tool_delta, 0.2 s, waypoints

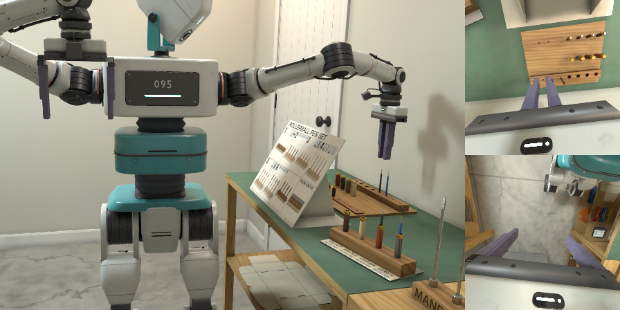R -347 135 1039, 0 100 0, 98 0 20, 128. L 515 299 1482, -1 100 -1, -30 0 95, 18. Base. Camera 486, 1 21 98, 100 -3 0

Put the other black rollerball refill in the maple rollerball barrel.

R500500500500500500500 L469544507500499500500 B500500500
